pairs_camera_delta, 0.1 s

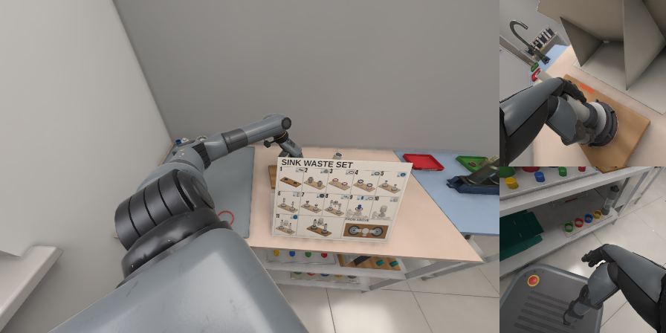R 152 724 672, -52 53 67, 78 -3 63, 96, tips 17 -13 122, 29 106 123, 6 107 125, -18 107 121. L 185 -4 783, -1 70 72, -94 -25 23, 56, tips 17 -10 123, 27 -83 125, 6 -83 125, -13 -40 64. Base. Head 54 46. Camera 1464, 0 -70 -72

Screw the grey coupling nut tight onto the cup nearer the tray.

R: position x=+0 y=+0 z=+0 thumb thumb_x=+0 thumb_y=+0 thumb_z=+0 index index_x=+0 index_y=+0 index_z=+0 middle middle_x=+0 middle_y=+0 middle_z=+0 ring ring_x=+0 ring_y=+0 ring_z=+0 | L: position x=+1 y=+0 z=+0 rotation rx=+0.5 ry=-17.1 rz=-18.3 grip=+1 thumb thumb_x=+0 thumb_y=+0 thumb_z=+0 index index_x=+0 index_y=-1 index_z=+0 middle middle_x=+0 middle_y=+0 middle_z=+0 ring ring_x=+0 ring_y=-1 ring_z=+2 | base forward=+0 left=+0 turn_left=+0.0 | head pan=-0.2 tilt=+0.0
